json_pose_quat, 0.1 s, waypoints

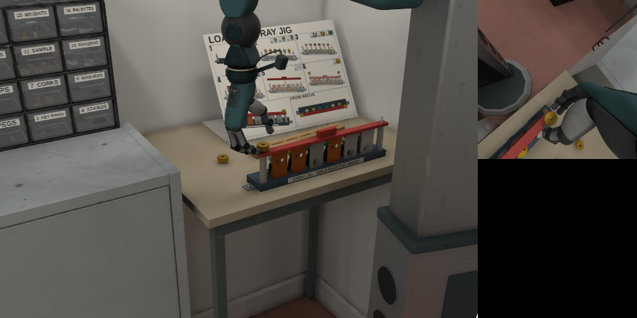R 272 244 122, 23 -56 -80, -31 73 -60, 39, tips 15 20 125, 24 73 125, 6 73 125. Base. Camera -722 516 551, 89 -20 -42, -23 -97 -2
{"arm": {"position": [0.272, 0.244, 0.122], "rotation": [0.061, -0.188, 0.929, -0.313], "gripper": 0.039, "thumb": [0.015, 0.020, 0.125], "index": [0.024, 0.073, 0.125], "middle": [0.006, 0.073, 0.125]}, "base": [0.000, 0.000, 0.000]}

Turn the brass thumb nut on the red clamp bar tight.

{"arm": {"position": [0.269, 0.241, 0.122], "rotation": [0.166, -0.500, 0.805, -0.271], "thumb": [0.015, 0.019, 0.125]}, "base": [0.000, 0.000, -0.001]}
